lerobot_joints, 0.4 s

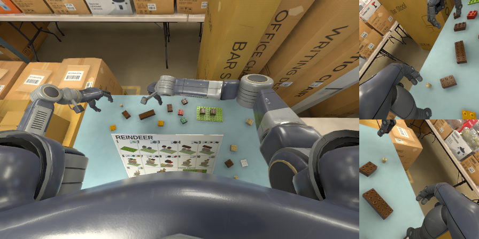R joints 3 63 -95 73 39 -49 47, 491 132 897, -1 0 -100, 77 63 0, 60, tips 15 9 125, 23 85 126, 6 84 125, -10 40 66, -22 39 60. L joints 91 56 -89 84 83 -61 -49, 443 401 914, 0 0 -100, -82 57 0, 60, tips 15 -9 124, 24 -84 126, 6 -84 125, -10 -40 66, -22 -39 59. Torso joints 671. Base. Head 0 66. Camera 93 2 1509, 40 0 -91, 0 -100 0
{"right_j1.pos": 2.7, "right_j2.pos": 63.4, "right_j3.pos": -95.0, "right_j4.pos": 73.0, "right_j5.pos": 39.0, "right_j6.pos": -49.5, "right_j7.pos": 47.1, "right_grip.pos": 63, "right_thumb_x.pos": 14.7, "right_thumb_y.pos": 9.2, "right_thumb_z.pos": 124.5, "right_index_x.pos": 23.3, "right_index_y.pos": 84.7, "right_index_z.pos": 125.8, "right_middle_x.pos": 5.8, "right_middle_y.pos": 84.3, "right_middle_z.pos": 125.1, "right_ring_x.pos": -10.0, "right_ring_y.pos": 40.0, "right_ring_z.pos": 65.9, "right_little_x.pos": -21.6, "right_little_y.pos": 39.2, "right_little_z.pos": 59.7, "left_j1.pos": 91.0, "left_j2.pos": 56.2, "left_j3.pos": -89.0, "left_j4.pos": 84.1, "left_j5.pos": 83.1, "left_j6.pos": -60.9, "left_j7.pos": -48.9, "left_grip.pos": 63, "left_thumb_x.pos": 14.7, "left_thumb_y.pos": -9.1, "left_thumb_z.pos": 124.4, "left_index_x.pos": 24.2, "left_index_y.pos": -84.2, "left_index_z.pos": 125.5, "left_middle_x.pos": 6.5, "left_middle_y.pos": -84.5, "left_middle_z.pos": 125.5, "left_ring_x.pos": -10.1, "left_ring_y.pos": -40.4, "left_ring_z.pos": 66.1, "left_little_x.pos": -21.6, "left_little_y.pos": -38.8, "left_little_z.pos": 59.4, "t1.pos": 671.4, "forward.pos": 0.0, "left.pos": 0.0, "turn_left.pos": 0.0, "pan.pos": 0.0, "tilt.pos": 66.0}

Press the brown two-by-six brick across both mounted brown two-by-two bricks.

{"right_j1.pos": -14.5, "right_j2.pos": 58.5, "right_j3.pos": -91.8, "right_j4.pos": 63.8, "right_j5.pos": 26.0, "right_j6.pos": -57.2, "right_j7.pos": 69.4, "right_grip.pos": 63, "right_thumb_x.pos": 14.7, "right_thumb_y.pos": 9.5, "right_thumb_z.pos": 124.5, "right_index_x.pos": 23.3, "right_index_y.pos": 84.8, "right_index_z.pos": 125.8, "right_middle_x.pos": 5.8, "right_middle_y.pos": 84.5, "right_middle_z.pos": 125.1, "right_ring_x.pos": -10.0, "right_ring_y.pos": 40.1, "right_ring_z.pos": 66.1, "right_little_x.pos": -21.3, "right_little_y.pos": 39.3, "right_little_z.pos": 59.2, "left_j1.pos": 90.9, "left_j2.pos": 56.2, "left_j3.pos": -89.0, "left_j4.pos": 84.2, "left_j5.pos": 83.0, "left_j6.pos": -61.0, "left_j7.pos": -48.7, "left_grip.pos": 63, "left_thumb_x.pos": 14.7, "left_thumb_y.pos": -9.4, "left_thumb_z.pos": 124.4, "left_index_x.pos": 24.2, "left_index_y.pos": -83.7, "left_index_z.pos": 125.5, "left_middle_x.pos": 6.4, "left_middle_y.pos": -84.3, "left_middle_z.pos": 125.4, "left_ring_x.pos": -10.1, "left_ring_y.pos": -40.5, "left_ring_z.pos": 65.5, "left_little_x.pos": -21.4, "left_little_y.pos": -38.8, "left_little_z.pos": 59.5, "t1.pos": 670.5, "forward.pos": 0.1, "left.pos": 0.0, "turn_left.pos": 0.0, "pan.pos": 0.0, "tilt.pos": 66.0}
